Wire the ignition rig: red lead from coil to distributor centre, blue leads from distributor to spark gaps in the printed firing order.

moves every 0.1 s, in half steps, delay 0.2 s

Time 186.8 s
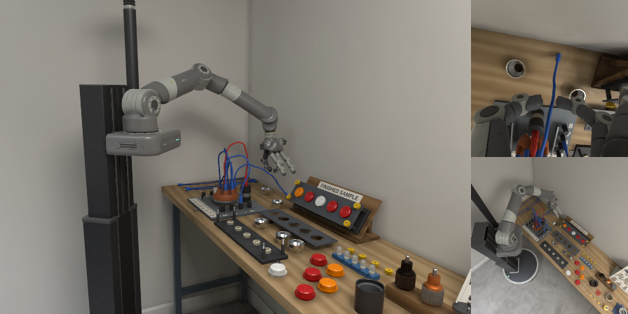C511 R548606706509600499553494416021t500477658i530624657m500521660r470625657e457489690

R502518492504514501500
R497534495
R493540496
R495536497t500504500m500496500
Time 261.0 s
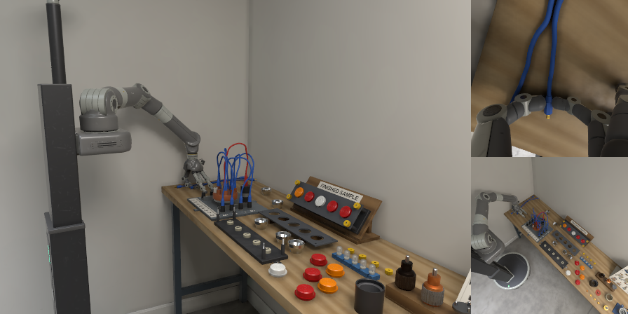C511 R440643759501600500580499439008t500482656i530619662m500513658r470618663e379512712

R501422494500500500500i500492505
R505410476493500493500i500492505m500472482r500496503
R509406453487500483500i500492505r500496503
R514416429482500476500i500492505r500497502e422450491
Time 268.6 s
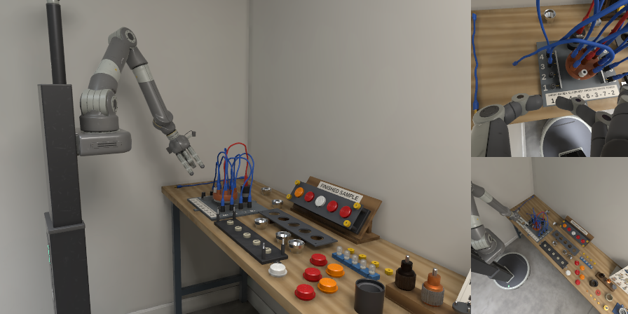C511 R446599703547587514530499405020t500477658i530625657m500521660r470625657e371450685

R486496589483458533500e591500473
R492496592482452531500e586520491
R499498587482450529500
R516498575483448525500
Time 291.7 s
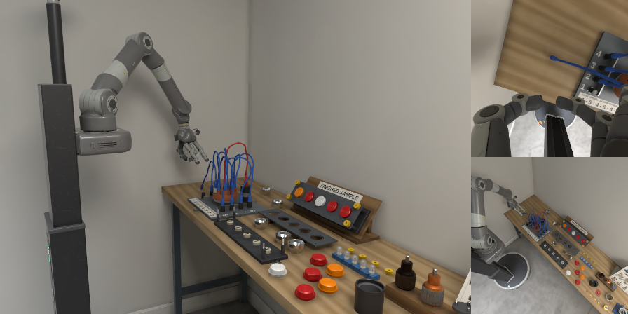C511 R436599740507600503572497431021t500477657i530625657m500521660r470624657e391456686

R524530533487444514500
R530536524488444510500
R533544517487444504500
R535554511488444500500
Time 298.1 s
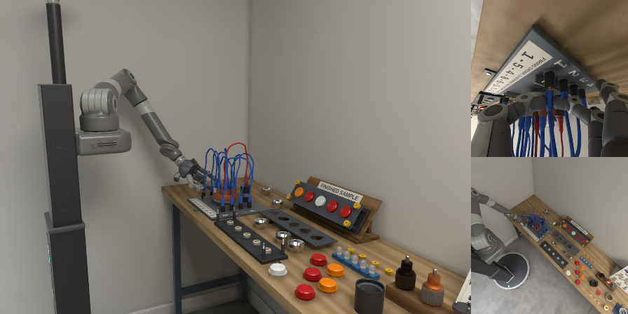C511 R461627699567570476536497593008t500483656i530594676m500515659r470595676e362495710

R495522503e499518504
R497526504e501520504
R498520502e497516504
Re495514503
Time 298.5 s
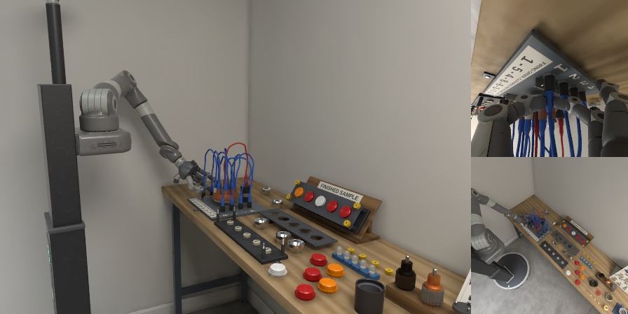C511 R461629699567570476536497593008t500483656i530594676m500515659r470595676e362497711

Re502512502
hold
hold
R500510502t500513493m500477486
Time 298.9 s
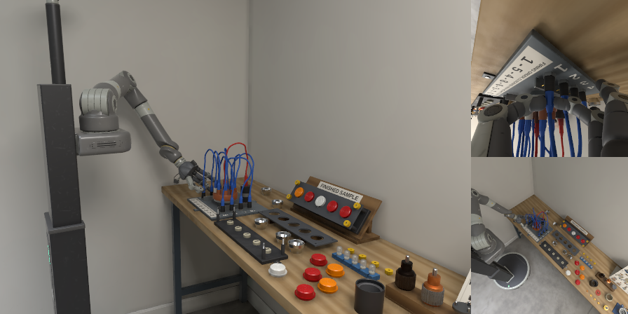C511 R461629699567570476536496593008t500483656i530594676m500515659r470595676e362497711

R500502500t500505498m500491496
R500500500500498500500t500499500m500500501
R500498500t500498500m500501500
R493494503t500498500m500501500
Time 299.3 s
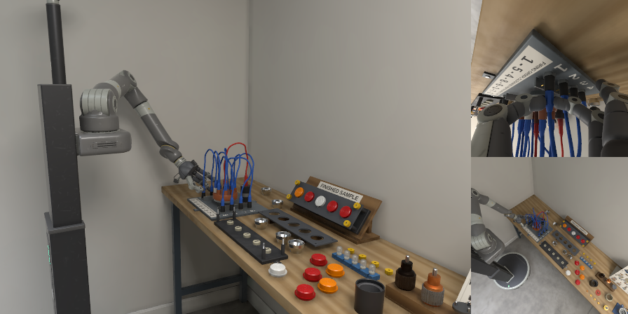C511 R461629699567571477536497593009t500483656i530594676m500515659r470595676e362496710

R485488505
R476480507m500500499
R467472510500500502500t500497499m500502499
R458466516500500508500t500488501i500514493m500512500r500514492
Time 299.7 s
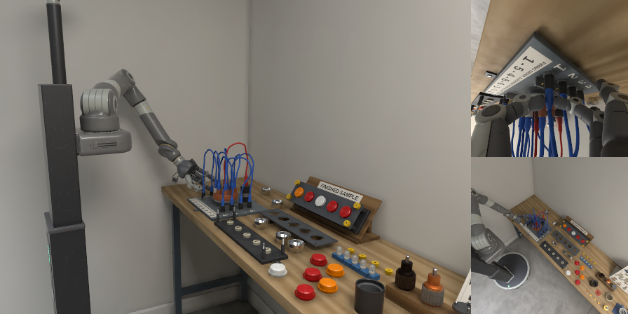C511 R459627700567570477535496593013t500480657i530594676m500517660r470595676e360495710

R450458525501500516500t500485501i500517491m500516501r500517491
R443444531504504523500i500517490r500517490e552388453
R436430534508510530500t500493501i500516489r500516489e560378436
R436418536512522533500i500514490r500512490e575378421
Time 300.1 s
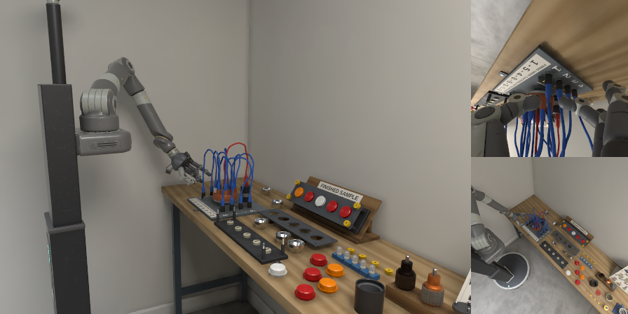C511 R449618705561576478535499594035t500470657i530607670m500529660r470609669e362481706

R440414537515532536500t500498501i500511492r500510492e585392411
R452414537518534534500e577412411
R463418531518532530500
R473432525516528524500i500502498
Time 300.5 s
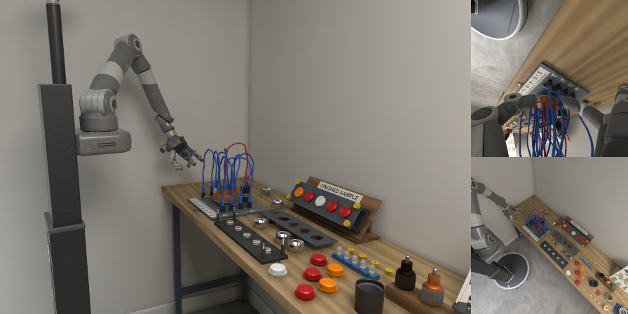C511 R434601713537590479551499586044t500465658i530624658m500533660r470623658e376456690

R482450519513522519500i500502498
R492474511508512512500
hold
R500500500500502502500i500503497
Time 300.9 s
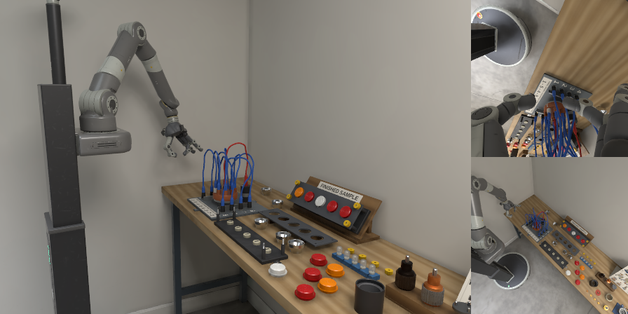C511 R428588718519597484566499575045t500464658i530623659m500533660r470625657e385444675

hold
hold
hold
hold
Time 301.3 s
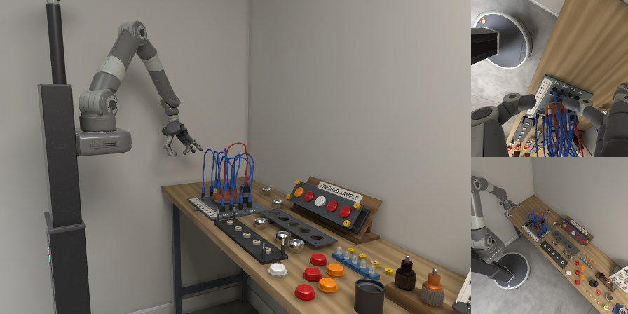C511 R428587718518597484567500574045t500464658i530622659m500533660r470625657e386444674

hold
hold
hold
hold
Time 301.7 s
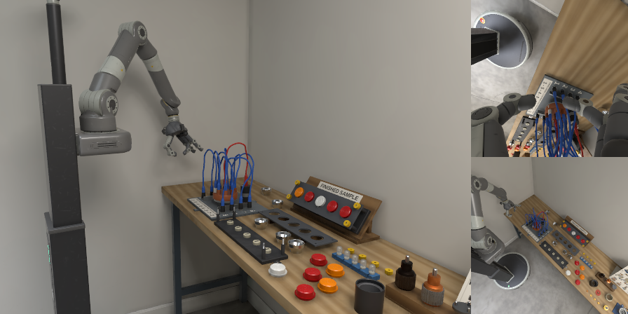C511 R428587718518597484567500574045t500464658i530622659m500533660r470625657e386444674

hold
hold
hold
hold
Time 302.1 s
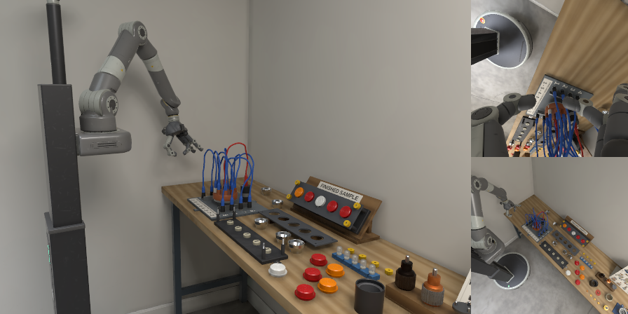C511 R428587718518597484567500574045t500464658i530622659m500533660r470625657e386444674

done
